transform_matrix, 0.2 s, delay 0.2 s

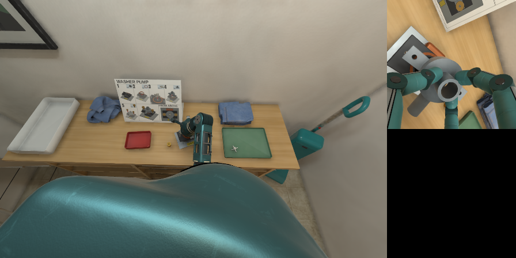R 481 236 160, 51 30 -80, 79 -54 29, 23, tips 0 -22 152, 12 7 148, -20 12 152. Base. Camera 91 28 885, 46 21 -87, 41 -91 0
matrix: 0.348 0.786 0.511 0.481 0.782 -0.544 0.304 0.236 0.517 0.294 -0.804 0.160; gripper: 0.023; thumb: 0.000 -0.022 0.152; index: 0.012 0.007 0.148; middle: -0.020 0.012 0.152
base: 0.000 0.000 0.000

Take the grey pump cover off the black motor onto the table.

matrix: 0.452 0.751 0.480 0.454 0.759 -0.607 0.234 0.161 0.468 0.259 -0.845 0.141; gripper: 0.009; thumb: 0.000 -0.007 0.145; index: 0.005 0.003 0.144; middle: -0.001 -0.002 0.141
